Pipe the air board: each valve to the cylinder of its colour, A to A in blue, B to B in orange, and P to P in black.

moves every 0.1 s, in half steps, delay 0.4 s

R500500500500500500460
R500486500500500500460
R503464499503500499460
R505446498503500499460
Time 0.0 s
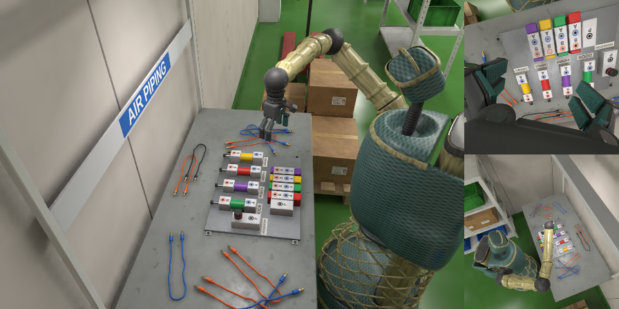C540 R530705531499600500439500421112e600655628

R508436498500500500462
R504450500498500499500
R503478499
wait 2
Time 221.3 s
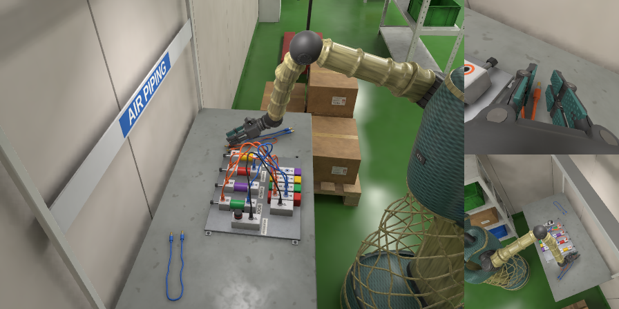C540 R485760592410544495494500600019e556628545

Re499504502
hold
hold
R500502496501500498500
R498478495499504493500
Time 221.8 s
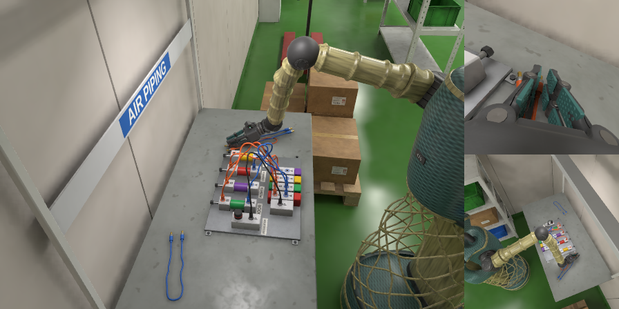C540 R485764593410544495494500600013e555631546

R494452490498510487500
R483440480499516477500e529416459
R475442466498520465500e535410446
R474450459500518457500e538416445
R478458457501514455500e543416482
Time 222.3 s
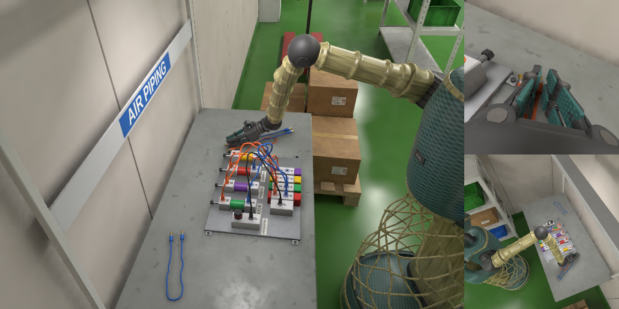C540 R484761592412547497497501600013e556629545

R482462461500512457500
R493468471499508463500
R499474477500504470500
R499478477499504472500
R497478476499504472500
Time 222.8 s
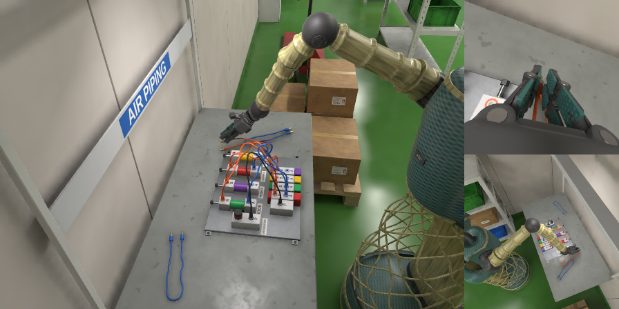C540 R478748583433574509512500599013e565607534

R499476477497502471500e536514662
R503478477495502466500e526536643
R503476477496502461500e510546600
R503478472494500456500e493552560
R503482470491500448500
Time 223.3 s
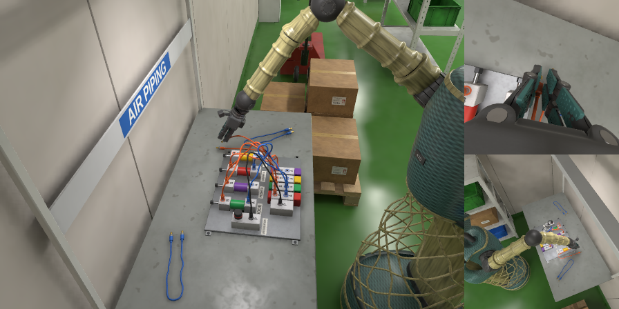C540 R478741576457590512517495598013e576595564

R503490472488502442500
R505502478487500439500
R508518481485500442500
R513536484486500450500
R515548488488500462500
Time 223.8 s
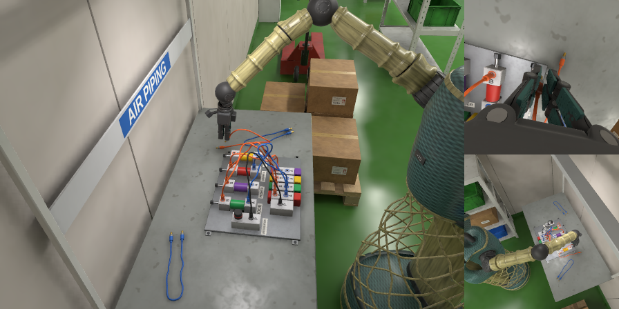C540 R478735569498600507516494598013e577607587

R516554491493500476500
R514546496498500487500
R508524498
hold
hold
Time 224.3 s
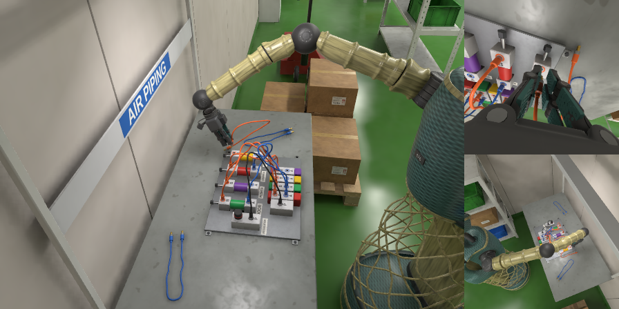C540 R481742566541591495515499599013e564632582

hold
hold
hold
hold
R501500498
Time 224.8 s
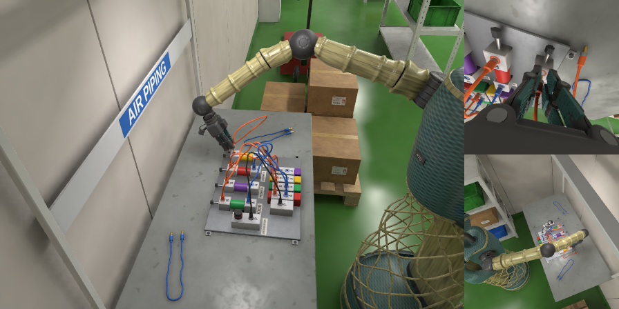C540 R482747565544589494515499599013e562637581

R503506499498500499500
R503510499
R502512501
R501512498
R501514498501500503500
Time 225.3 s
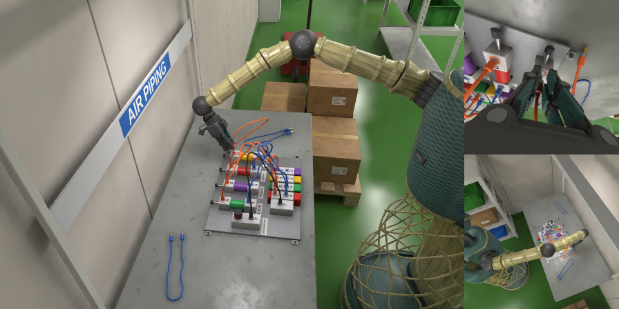C540 R482747565544589494515499599013e562638581

R503518499
R503526499500500504500
R503534499502500505500
R504536500502500505500
R505540498501500507500
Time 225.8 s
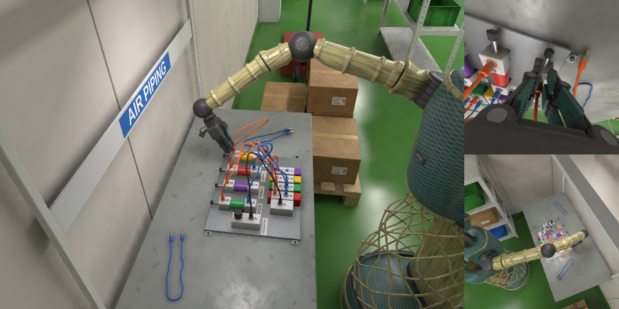C540 R483750565544590494515500599013e561639581

R504540500
R502536501
R500524500500502500500
R500512500499500497500
R500504500499500497500
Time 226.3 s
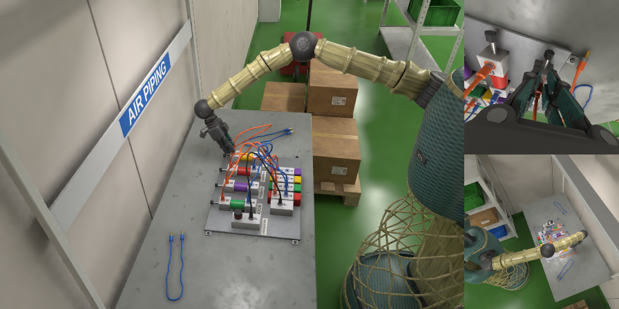C540 R483751565542590494515499599013e561640581

R500500500
hold
hold
R500500500500500500500
hold
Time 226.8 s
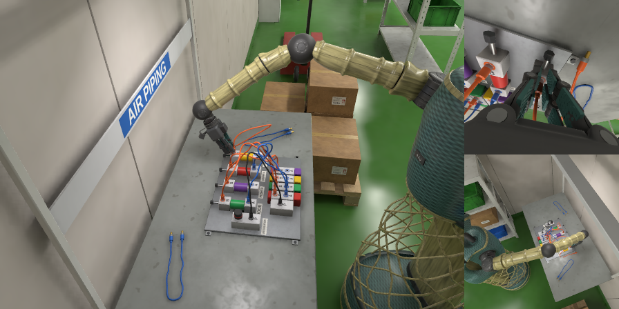C540 R483752565546589493515500599013e560642580

R501510498501500503500
R503524499500500504500
R504532500501500507500
R505540498500500509500
R504542500501500507500
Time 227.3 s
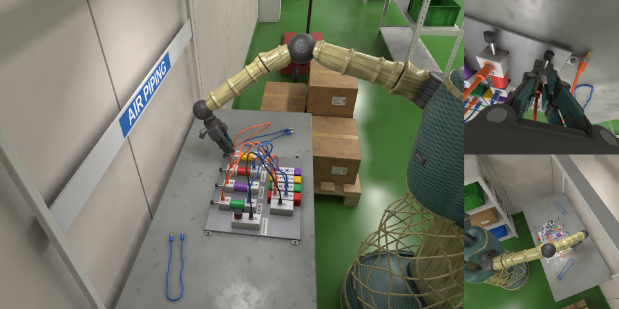C540 R483752565545589493515500599013e561641580

R502540501
R503538499
R505538498
hold
R504538500
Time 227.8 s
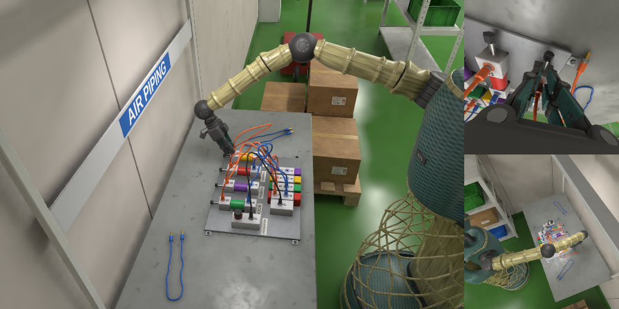C540 R483752565543590493515500599013e561641581

R503526499499500502500
R500510500499500497500
R500502500498500495500
R500496500499500497500
hold
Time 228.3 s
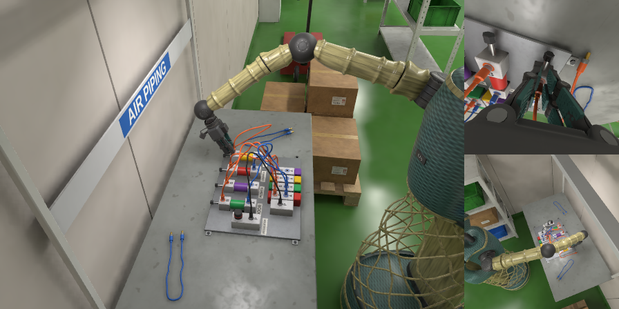C540 R483753565543590493515500599013e561641581

hold
hold
R501494498501500498500
hold
hold
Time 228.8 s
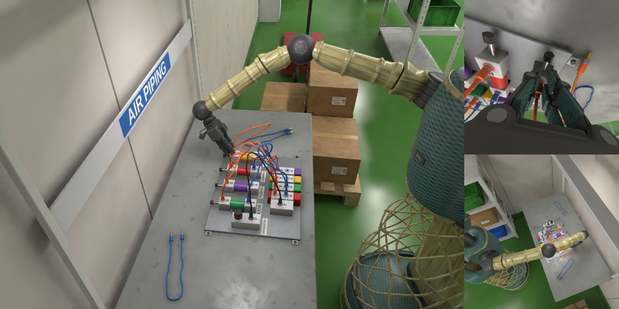C540 R483753565546589492515501599013e560642580

hold
R500494500501500498537
hold
hold
hold
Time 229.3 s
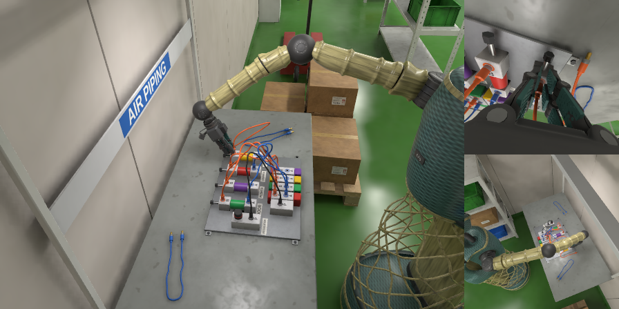C540 R483753565546589493515500599013e560642580

hold
R501502498
R501498498
R488480501503504499500
R476460503506510497480
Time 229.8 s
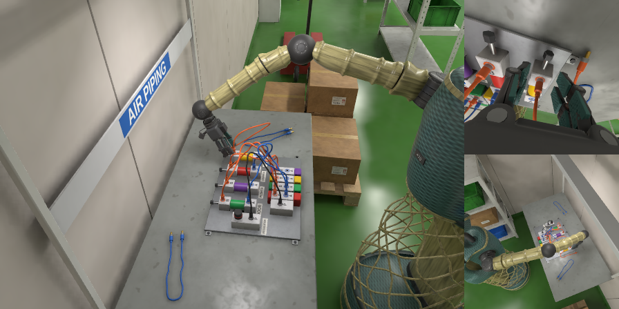C540 R482752566546588493515500599050e560642580

R474456507514520494500
R481464510524530490500
R490476515527540487500
R495488518531546489500
R501498523532550490500
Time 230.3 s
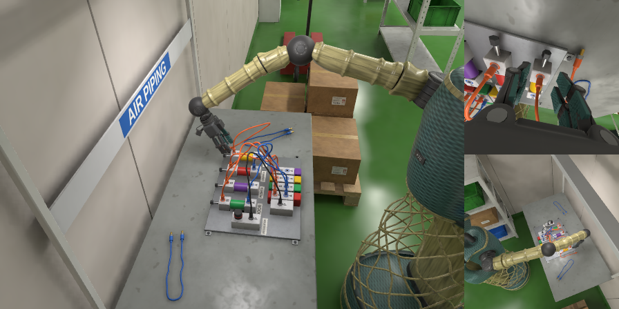C540 R478745566548588494523494597036e559643576

R507502526532550490500
R512506524532552492500
R513508523532552494500
R511508522531552496500
R511508517530554498500
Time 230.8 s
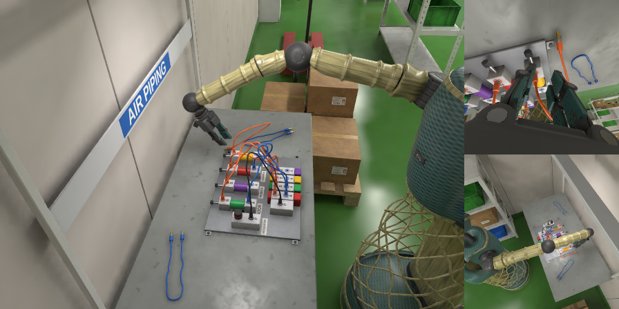C540 R477742571554584495557468576030e557646571

R512508515530554498500
R510504515530554498500
R510504512530554500500
R509504509529554502500
R509504509529554502500
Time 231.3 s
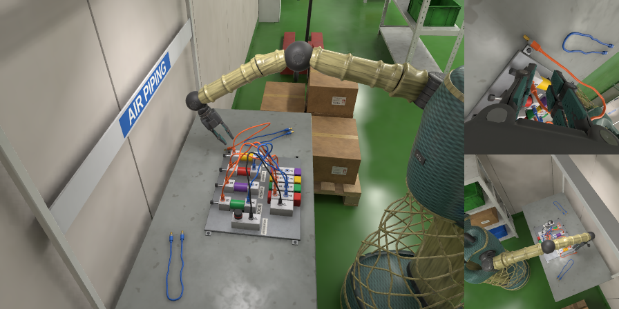C540 R480745577555583492582449526030e557645572

R507502508529554502500
R507504508530554503500
R507502508530554503500
R505502507529554502500
R503504506529554502500
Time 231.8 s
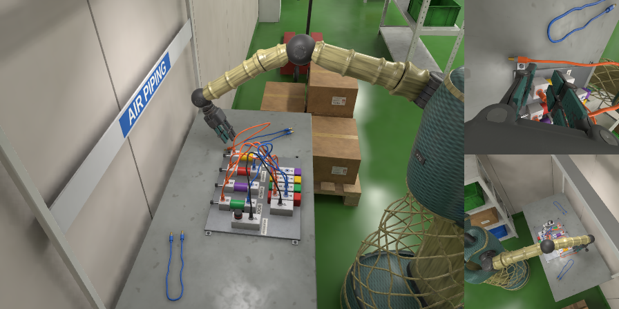C540 R483746581549586487580450468030e558639573

R503506506529554504500
R504506505529554504500
R504506505529554504500
R504510502529554504500
R504516502526550502500
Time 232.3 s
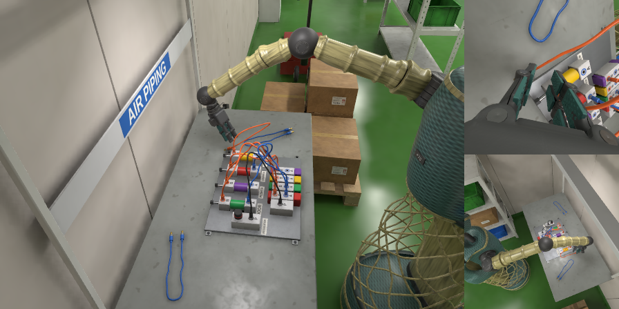C540 R484748583540591489546470417030e560630569

R504518502522544501500
R504524502518534500500
R502530501512522502500
R502522501508512502500
hold
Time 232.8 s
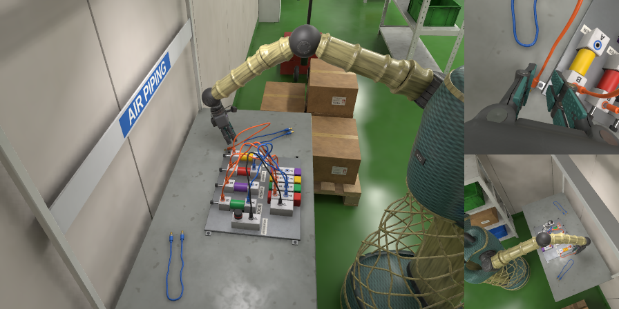C540 R485751584533594494504492400030e559626561

hold
hold
hold
hold
R503516495499500502500
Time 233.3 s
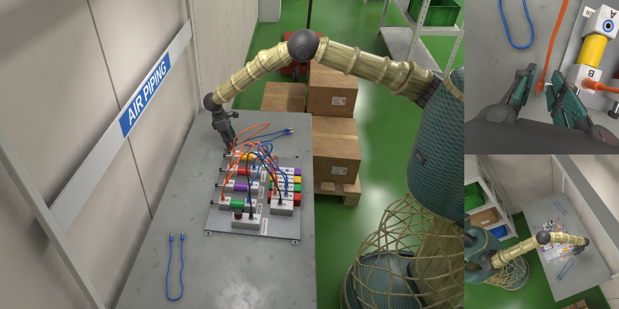C540 R485756585532595497489501401030e558629557

R505532491
R505534496499500502500
R501524498
R503512499
R501504498500500500470
hold
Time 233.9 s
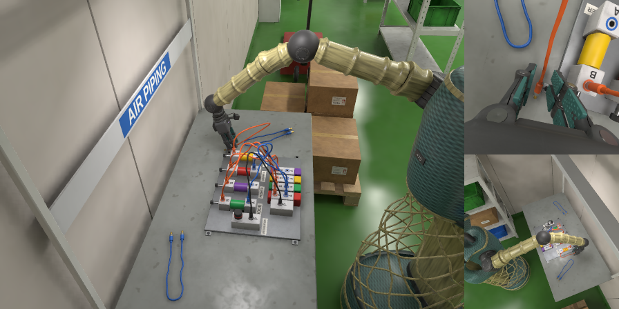C540 R486759584531595497489500401030e557630557

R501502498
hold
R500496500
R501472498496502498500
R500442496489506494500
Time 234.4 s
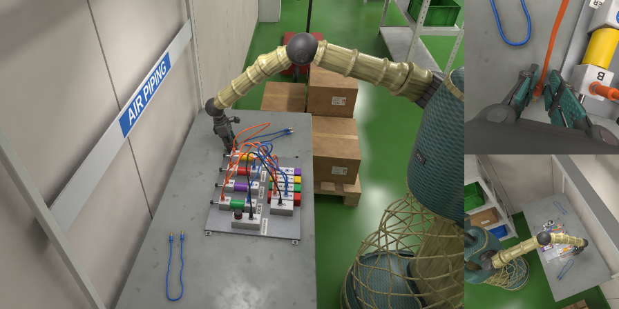C540 R486763584531595496489500401013e557632557

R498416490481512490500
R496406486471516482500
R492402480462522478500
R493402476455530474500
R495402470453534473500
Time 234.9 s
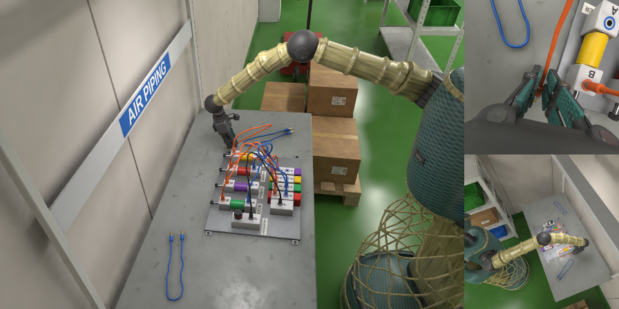C540 R486755583533594490486494401014e559627562

R502408467452538475500
R511416463454542476500
R523422460457544475500
R540432455460548477500
R557444453464550479500e562428567
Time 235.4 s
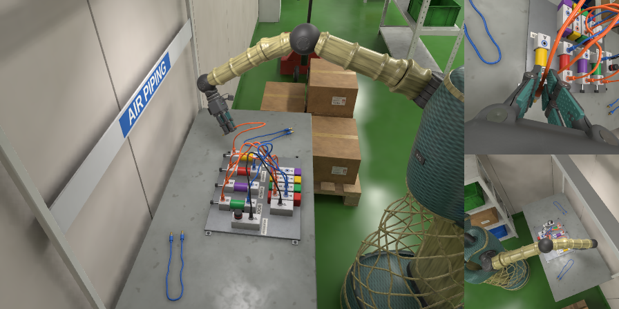C540 R484730577542577453462468413013e562630575

R576456450468550479500
R591470448474548481500
R604486449477548483500
R613496449479546484500e596442571
R616506448482546483500e593456567
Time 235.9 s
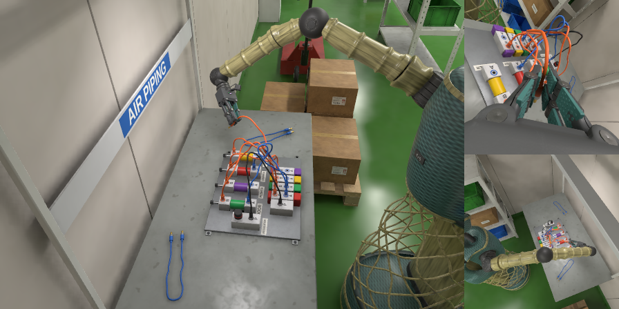C540 R492711566526543414424453454013e574618593

R615514445483544484500e591474571
R612522442485546485500e588498578
R605530438487548486500e581524586
R581538437489546487500e562558587
R558544438489544487500e538586579
